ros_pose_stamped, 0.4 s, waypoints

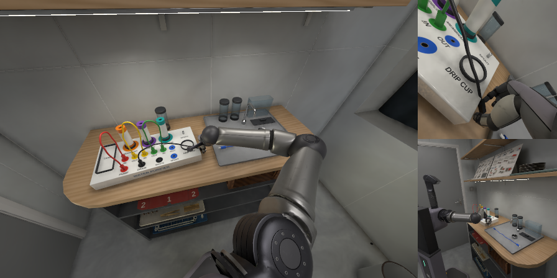R 469 -343 888, 0 1 -100, 89 -45 -1, 15, tips 12 20 104, 13 59 105, 6 36 62, -8 34 55. Base. Head -43 45. Camera 111 -58 1411, 52 -48 -70, -68 -74 0
pose: {position: {x: 0.4691, y: -0.3429, z: 0.8880}, orientation: {x: -0.851, y: -0.526, z: -0.002, w: 0.005}}
gripper: {position: 0.0150}
thumb: {thumb_x: 0.0123, thumb_y: 0.0199, thumb_z: 0.1041}
index: {index_x: 0.0126, index_y: 0.0586, index_z: 0.1052}
middle: {middle_x: 0.0055, middle_y: 0.0364, middle_z: 0.0620}
ring: {ring_x: -0.0084, ring_y: 0.0342, ring_z: 0.0553}
base: {forward: 0.0000, left: 0.0000, turn_left: 0.000}
head: {pan: -0.742, tilt: 0.780}

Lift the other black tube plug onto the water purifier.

pose: {position: {x: 0.4691, y: -0.3425, z: 0.8878}, orientation: {x: -0.850, y: -0.527, z: -0.002, w: 0.004}}
gripper: {position: 0.0074}
thumb: {thumb_x: 0.0124, thumb_y: 0.0254, thumb_z: 0.1042}
index: {index_x: 0.0126, index_y: 0.0525, index_z: 0.1052}
middle: {middle_x: 0.0055, middle_y: 0.0366, middle_z: 0.0618}
ring: {ring_x: -0.0084, ring_y: 0.0342, ring_z: 0.0548}
base: {forward: 0.0001, left: 0.0000, turn_left: 0.000}
